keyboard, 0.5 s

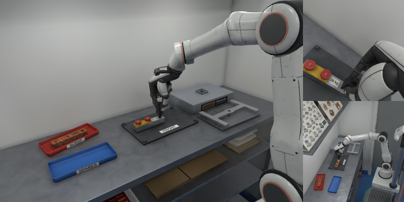R 26 432 924, 1 100 -2, -55 2 83, 9, tips 21 45 176, 22 86 178, 9 64 89, -14 61 80, -31 59 72. Base. Camera 531, -1 40 92, 100 3 0

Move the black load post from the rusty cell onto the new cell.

> f4 x9
